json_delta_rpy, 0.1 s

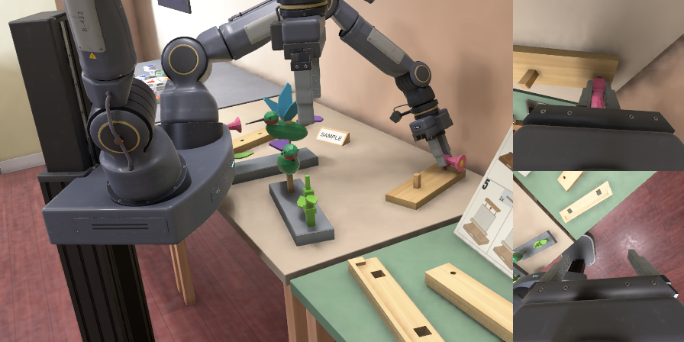R 406 -331 400, 0 0 -100, 0 -100 0, 110. L 668 285 46, 33 -26 -91, 60 80 -1, 20. Base. Camera 490 -1111 633, -20 90 -39, 98 17 -10

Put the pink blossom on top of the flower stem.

{"left": {"position": {"x": 0.0, "y": -0.5, "z": 9.1}, "rotation": {"roll": -0.1, "pitch": -0.3, "yaw": -0.4}, "grip": 0.00}}
